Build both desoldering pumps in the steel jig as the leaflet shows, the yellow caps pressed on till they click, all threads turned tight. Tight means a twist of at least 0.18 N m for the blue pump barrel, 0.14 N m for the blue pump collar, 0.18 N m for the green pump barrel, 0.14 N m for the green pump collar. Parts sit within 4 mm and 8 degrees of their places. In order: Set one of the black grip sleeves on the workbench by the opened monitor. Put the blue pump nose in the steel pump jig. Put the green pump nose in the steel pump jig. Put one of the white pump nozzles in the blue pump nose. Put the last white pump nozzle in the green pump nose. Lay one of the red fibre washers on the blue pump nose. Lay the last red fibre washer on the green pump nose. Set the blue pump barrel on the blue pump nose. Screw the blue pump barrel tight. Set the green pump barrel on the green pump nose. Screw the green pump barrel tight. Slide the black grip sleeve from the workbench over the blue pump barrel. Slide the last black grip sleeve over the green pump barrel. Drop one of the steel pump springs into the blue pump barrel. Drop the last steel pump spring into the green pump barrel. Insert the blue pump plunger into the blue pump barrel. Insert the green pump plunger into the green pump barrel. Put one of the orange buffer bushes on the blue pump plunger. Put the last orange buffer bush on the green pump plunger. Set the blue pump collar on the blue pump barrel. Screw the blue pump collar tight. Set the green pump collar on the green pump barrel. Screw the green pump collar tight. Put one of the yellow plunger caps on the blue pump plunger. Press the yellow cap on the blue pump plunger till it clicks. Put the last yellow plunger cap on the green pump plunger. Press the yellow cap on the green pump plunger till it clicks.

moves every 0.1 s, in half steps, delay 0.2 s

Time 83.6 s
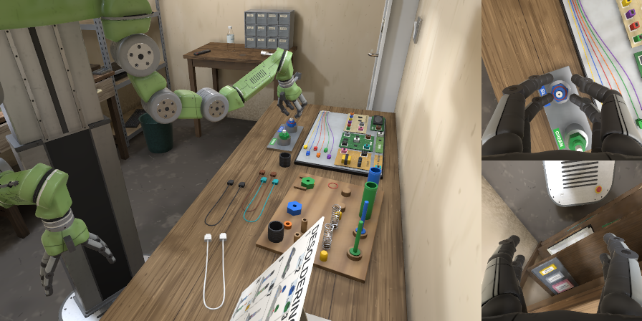C531 R396658389500600500578500562126t518426647i518574647m482574647r482426647e333616427 L553629564529591531573500431022t518520646i518482646m482482645r482519645e472600509

L516498402500518500500r500502501
L519506394500520500500
L520506393500522500500m500498501
L520506393498522501500
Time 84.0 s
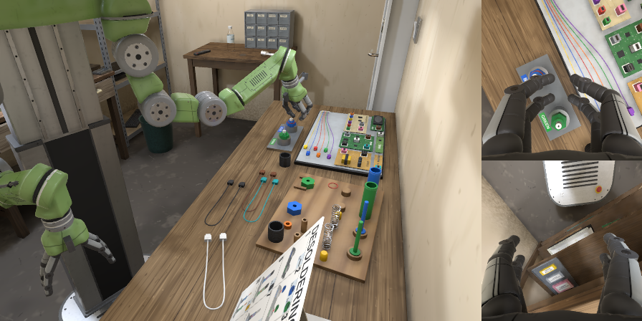C531 R396658388500600500578500562126t518426647i518574647m482574647r482426647e333616427 L557629542533590527563500422025t518521646i518480646m482480646r482520646e471602501

L519506394498520501500
L519506394499520498500
L519506391499522498500
L520506393498522501500
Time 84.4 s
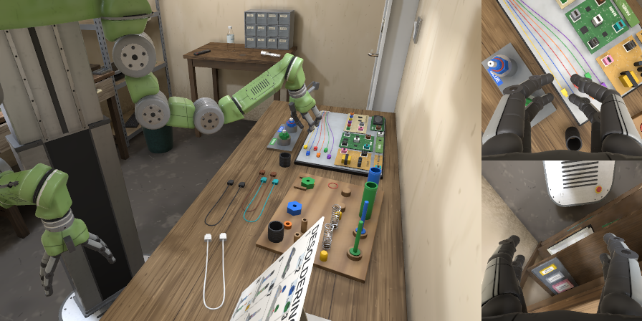C531 R396658388500600500578500562126t518426647i518574647m482574647r482426647e333616427 L562630519537590521550500413025t518521646i518480646m482479647r482520646e470604492

L519506394498522501500
L519508394499522498500
L519508394499522498500
L519508394500522500500
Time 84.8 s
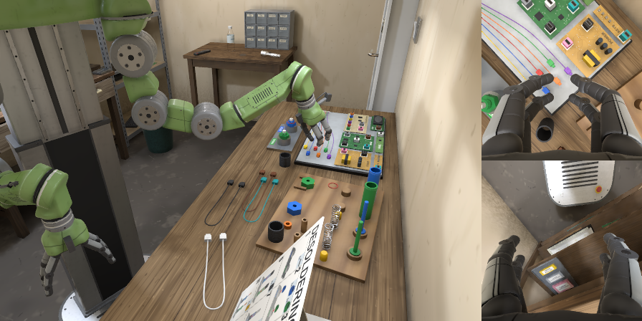C531 R396658388500600500578500562126t518426647i518574647m482574647r482426647e333616427 L566632498539591516537500407025t518521646i518480646m482479647r482520646e471605485

L519512394500520500500
L519514398497520499500
L516512406497520499500
L512508427499516498500
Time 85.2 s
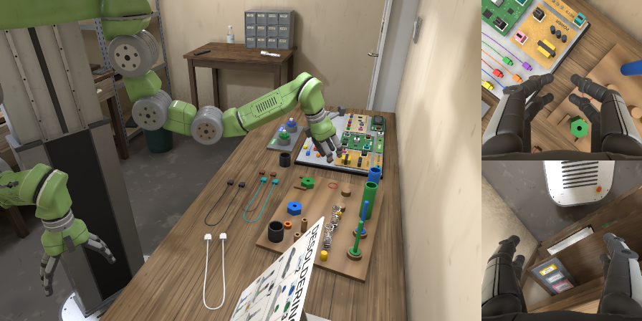C531 R396658388500600500578500562126t518426647i518574647m482574647r482426647e333616427 L571635473541591509520500402025t518521646i518479646m482479647r482520646e473604477

L507504450499510498500
L502502476
hold
hold
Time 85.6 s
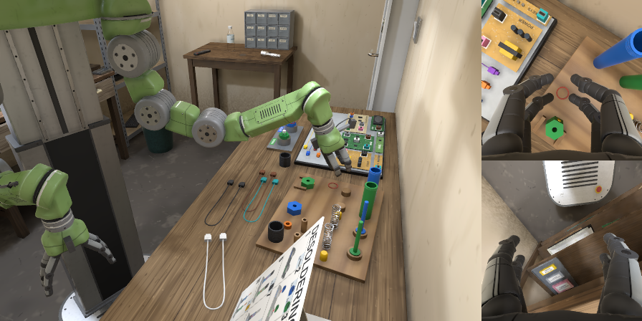C531 R396658388500600500578500562126t518426647i518574647m482574647r482426647e333616427 L573637463542591506514500401025t518521646i518479646m482479647r482520646e475604473

L498496501
L497500499
L496514500500502500500
L497532502
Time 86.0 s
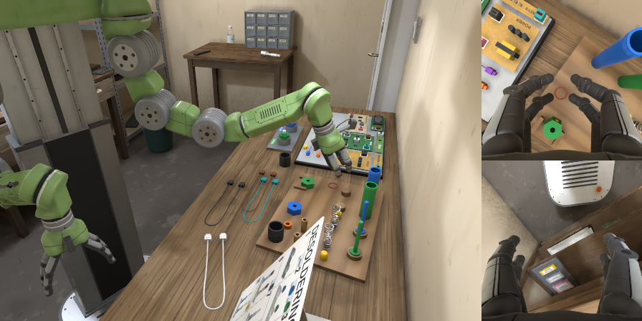C531 R396658388500600500578500562126t518426647i518574647m482574647r482426647e333616427 L573637463542591506514500401025t518521646i518479646m482479647r482520646e475604473

L497540504
L497540502
L497530499
L497520499
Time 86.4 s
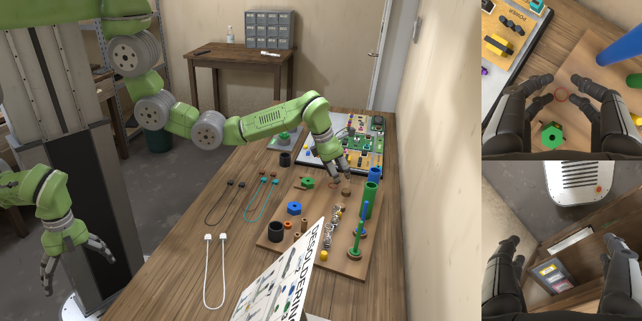C531 R396658388500600500578500562126t518426647i518574647m482574647r482426647e333616427 L573645464542591506513500401025t518521646i518479646m482479647r482520646e473607474

L498508501
hold
hold
hold
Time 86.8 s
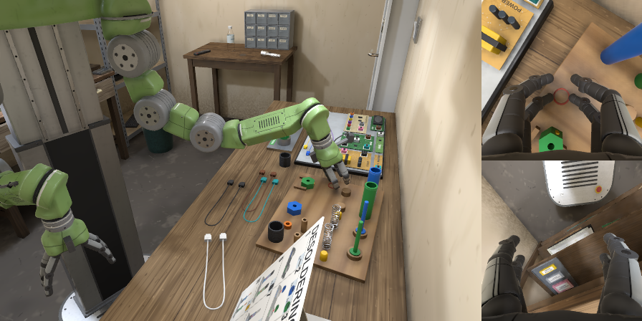C531 R396658388500600500578500562126t518426647i518574647m482574647r482426647e333616427 L573648464542591506513500401025t518521646i518479646m482479647r482520646e473608474

Lt500498500i500502500m500503500r500498500
Lt500495500i500504500m500505500r500496500
Lr500496500
Lt500495500i500504500m500505500r500496500
Lt500499500i500501500m500501500r500499500
Lt500497499i500505498m500506498r500494498
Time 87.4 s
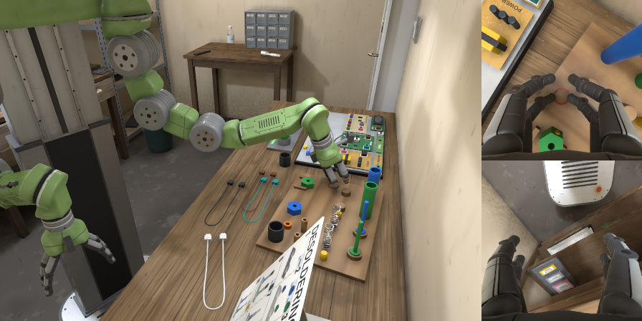C531 R396658388500600500578500562126t518426647i518574647m482574647r482426647e333616427 L573648464542591506513500401015t518515646i518484646m482483647r482517647e473608474

Lt500496498i500507498m500508497r500492497
Li500506498m500509497
hold
hold
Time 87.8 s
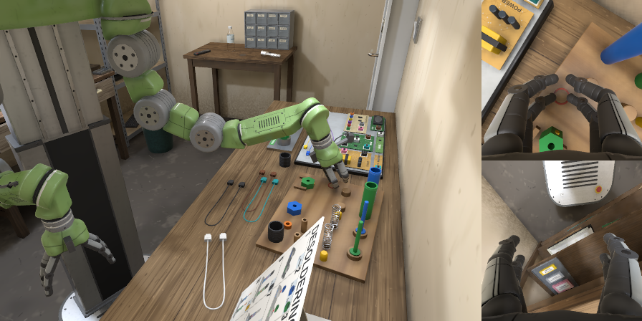C531 R396658388500600500578500562126t518426647i518574647m482574647r482426647e333616427 L573648464542591506513500401006t518512645i518489645m482483647r482517647e473608474

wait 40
L497498499
L497490499
L498482501
L498472501
L498470501
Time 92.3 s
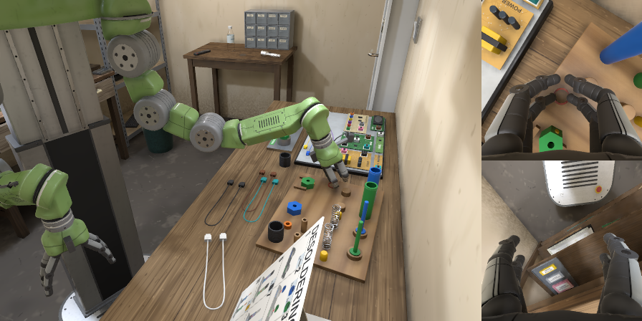C531 R396658388500600500578500562126t518426647i518574647m482574647r482426647e333616427 L573646464542591505513500401005t518511645i518490644m482483647r482517647e473608474

L497478499
hold
hold
hold
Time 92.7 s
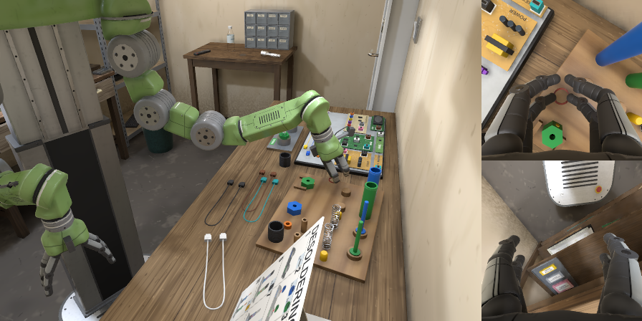C531 R396658388500600500578500562126t518426647i518574647m482574647r482426647e333616427 L573642464542591505513500401005t518511645i518490644m482483647r482517647e473606473

L489492522500494500500
L479486544500490500500
L467480569500486500500
L459478587500482500500
L457476595500480500500
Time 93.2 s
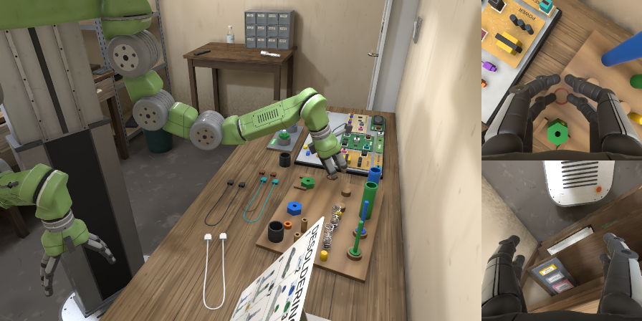C531 R396658388500600500578500562126t518426647i518574647m482574647r482426647e333616427 L570641470542591507518500402005t518511645i518490644m482483647r482517647e470607477

L455478596501478502500
L454480599501478502500
L455484600501478502500
L454488601501478502500
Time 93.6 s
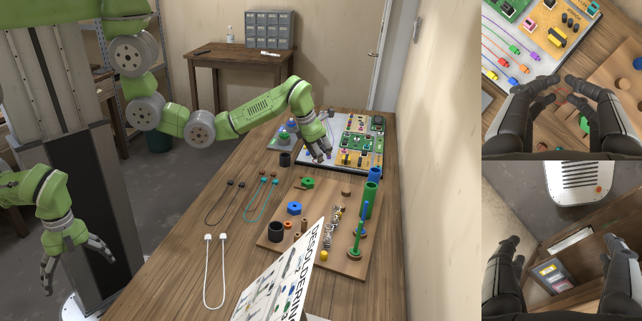C531 R396658388500600500578500562126t518426647i518574647m482574647r482426647e333616427 L561636490540591513532500405005t518511645i518490644m482483647r482517647e464609483

L454490601501478502500
L454488601500478500500
L454490599501478502500
L457488595501478502500
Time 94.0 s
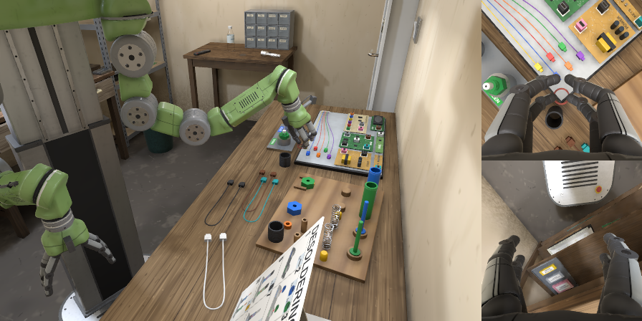C531 R396658388500600500578500562126t518426647i518574647m482574647r482426647e333616427 L551634512537591519547499412005t518511645i518490644m482483647r482517647e459610489

L460490589503480501500
L467492569502484499500
L476494548500490500500
L488496523501494502500
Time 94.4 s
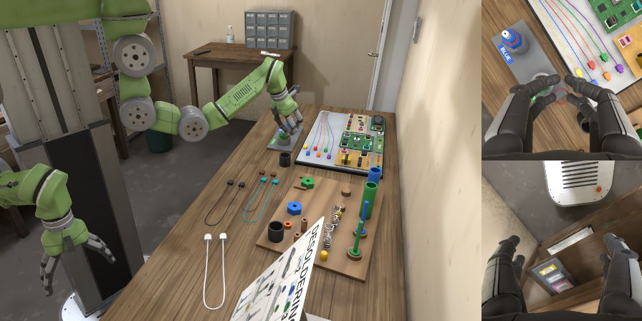C531 R396658388500600500578500562126t518426647i518574647m482574647r482426647e333616427 L543632532534591525560500420005t518511645i518490644m482483647r482517647e456609494

hold
L499498498
hold
L499498503
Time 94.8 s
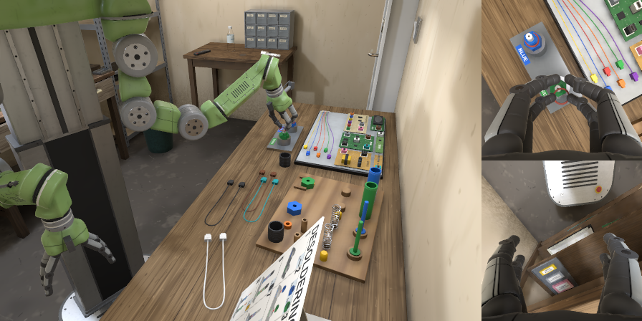C531 R396658388500600500578500562126t518426647i518574647m482574647r482426647e333616427 L540631537532591526563500422005t518511645i518490644m482483647r482517647e457609495

L502500512
L504502520
L504506516
L502512508
